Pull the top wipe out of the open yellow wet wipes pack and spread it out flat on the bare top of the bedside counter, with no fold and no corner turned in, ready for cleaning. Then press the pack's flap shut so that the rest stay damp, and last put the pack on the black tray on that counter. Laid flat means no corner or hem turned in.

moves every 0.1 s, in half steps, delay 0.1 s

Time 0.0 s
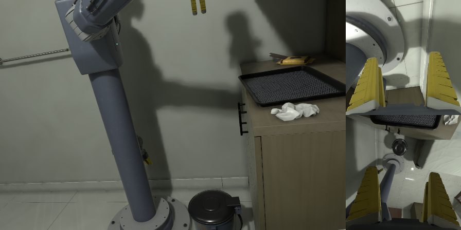C522 R527503498500600500490500400110e497465420 L415743623512599501524496597110e390600623

hold
L510492497
L527482493500502498494
L547466488498504496500
L564454482498504496496
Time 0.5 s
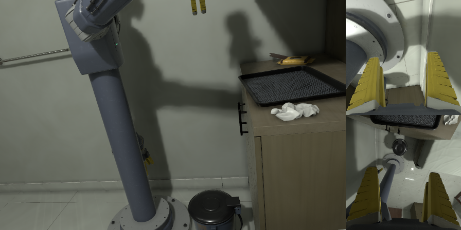C522 R527503498500600500490500400110e497465420 L421739621514599500526496597104e385599625

L576446477498504496500
L583440474497506494495
L585438474495506495500
L587440473495506495496
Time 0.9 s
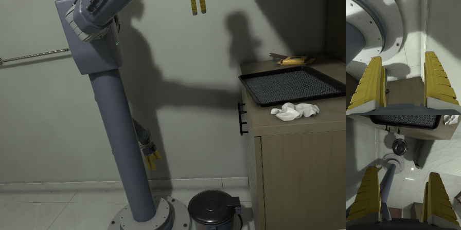C522 R527503498500600500490500400110e497465420 L436728617516599498529497596096e380597625

L586440476497506494500
L586440476498506496495
L586438476498504496500
L586436476497504494495
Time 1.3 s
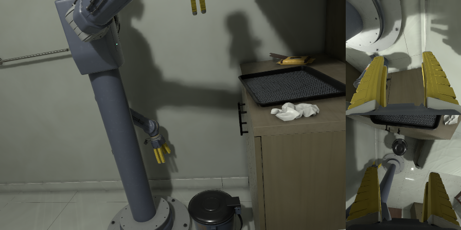C522 R527503498500600500490500400110e497465420 L455714611519598495533498594088e381597625

L582436476495506495500
L580434478495506495496
L580430480497506494500
L578428481497506494500
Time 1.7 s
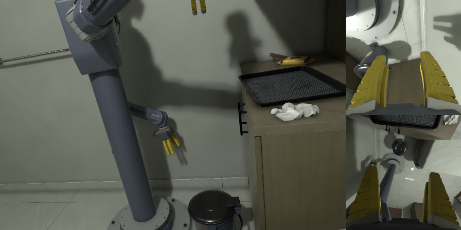C522 R527503498500600500490500400110e497465420 L473699607523597492537499593080e385599624

L574428481495504495500
L575424483495504495500
L571422485497506494500
L571422485497506492500
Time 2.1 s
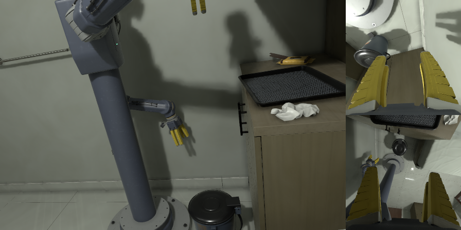C522 R527503498500600500490500400110e497465420 L490682603526596488540500592080e391600623

L569420486497504492500
L567416486495504495500
L565416486495504495500
L565416488497504492500
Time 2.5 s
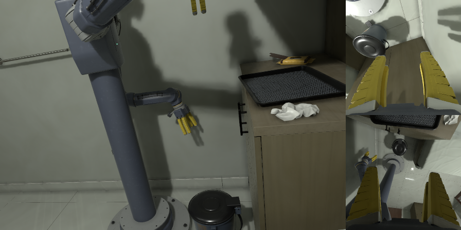C522 R527503498500600500490500400110e497465420 L506662599531594484544501590080e402602620

L565416490497504492500
L563416490497506494500
L563416488497506494500
L563416488495504495500e566500476
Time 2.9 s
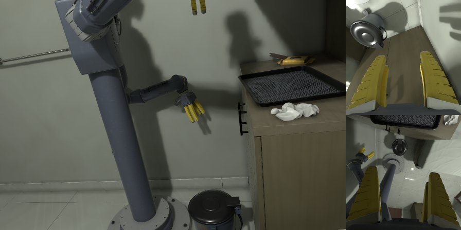C522 R527503498500600500490500400110e497465420 L519645597535592481547500588080e411603619

L563414488495504495500
L565414488497504492500
L563416490497504492500
L561414491497504494500
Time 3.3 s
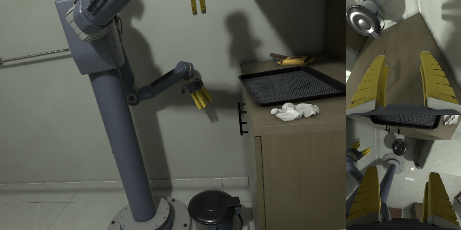C522 R527503498500600500490500400110e497465420 L533626595539589478550500587080e426602614

L564412492497504494500
L564412492498502496503
L560414493500498498500
L560414493500496498505e586470482
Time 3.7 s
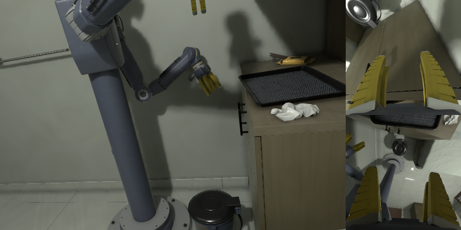C522 R527503498500600500490500400110e497465420 L546607593542587475552500586080e444599609

L560412495500494498500e588466495
L560412495500494500507e589458485
L560410493500494500500e588452477
L560412495500494498509e586450498
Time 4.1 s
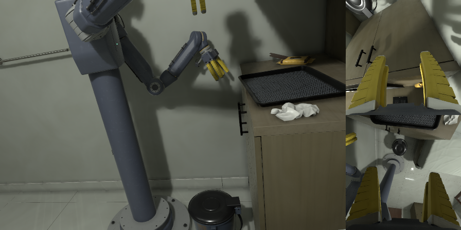C522 R527503498500600500490500400110e497465420 L561585591543587477547500588081e469588604

L562414495500494498500e585446502
L568420494500494500504e582442498
L577430491e580438511
L585442490500498498505
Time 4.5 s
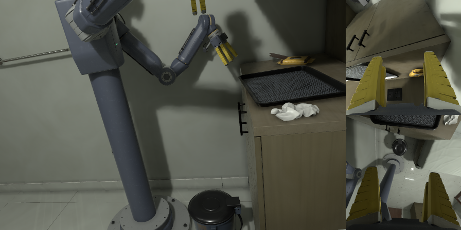C522 R527503498500600500490500400110e497465420 L574569590544587478544500590094e483579604

L595460489
L601476486498500498504
L605488485
L605492485500500498504
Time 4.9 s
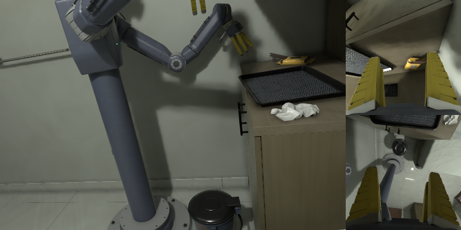C522 R527503498500600500490500400110e497465420 L596561587544587478544501590103e499564609

L603494484
L599496486500502496500
L585498490
L564498492
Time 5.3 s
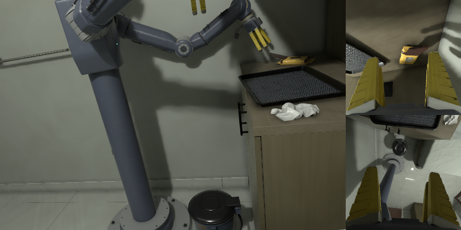C522 R527503498500600500490500400110e497465420 L618560584544587478545501589108e513545612

L538500495
L516502498
hold
hold
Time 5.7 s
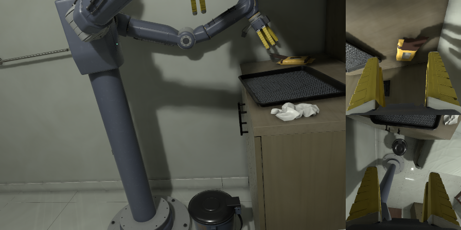C522 R527503498500600500490500400110e497465420 L624559583544587477545500589108e518534612

hold
L502502502
L512512503499504494500
L524524501499508488500
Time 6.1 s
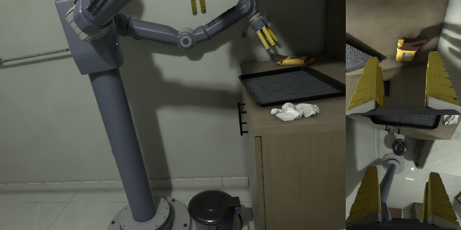C522 R527503498500600500490500400110e497465420 L626560583546586477546500589108e517535612

L538540501496512482500
L548546500495514476500
L542544501495512478500
L532538498498510482500
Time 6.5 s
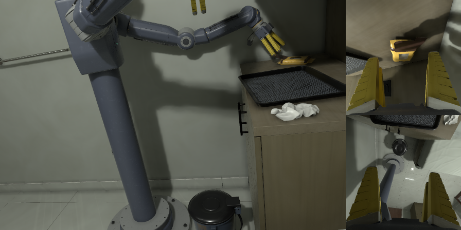C522 R527503498500600500490500400110e497465420 L635570583555578470553495584108e518535615

L524534495
L519536494
L515534490
L511530491
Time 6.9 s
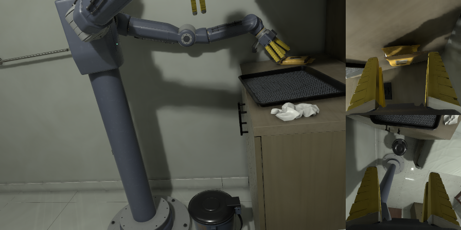C522 R527503498500600500490500400110e497465420 L639578582557576468555493583108e520529612

L507518495
hold
hold
hold
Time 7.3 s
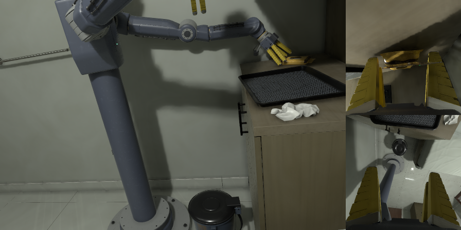C522 R527503498500600500490500400110e497465420 L640580581558575468555493583108e521525610

L500500498500500500477
hold
hold
hold
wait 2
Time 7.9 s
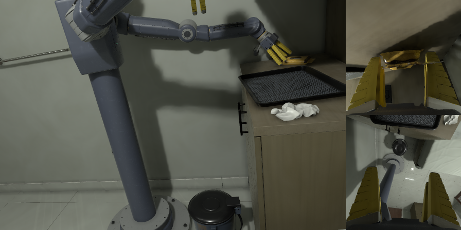C522 R527503498500600500490500400110e497465420 L640580581558575468555493583088e521525610

hold
L500500500500500500497
hold
hold
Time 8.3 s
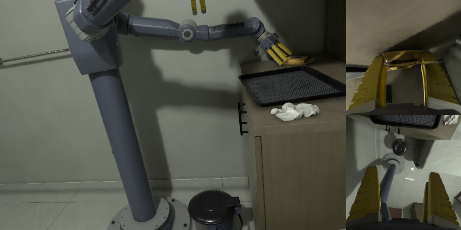C522 R527503498500600500490500400110e497465420 L640580581558575469555493583085e521525610

hold
hold
L488492497498500500493
L473486493
L461488491500494500500
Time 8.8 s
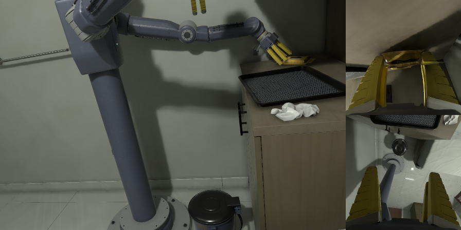C522 R527503498500600500490500400110e497465420 L639579580558575468555493583085e520529611

L450488486500486500500
L433494482500480500500
L421498479500474498500
L417500476500470498500
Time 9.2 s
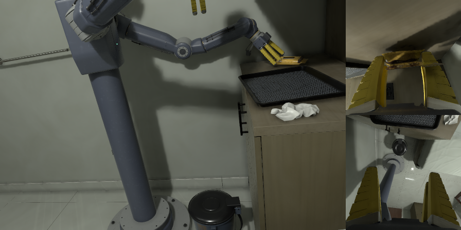C522 R527503498500600500490500400110e497465420 L625577577561575476545493589085e506555612

L415500476500470500500
L415500478500470502500
L415500478498470500500
L419500478500470500500
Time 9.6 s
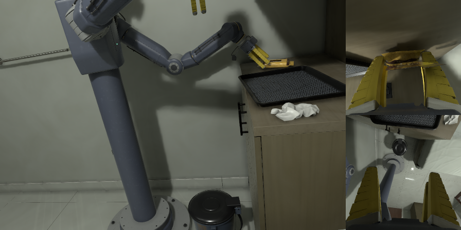C522 R527503498500600500490500400110e497465420 L609577573565575488526493596085e496567605

L425500481500472502500e451536460
L442502483500480502500e468524488
L458508487500488500500e475518493
L471512491
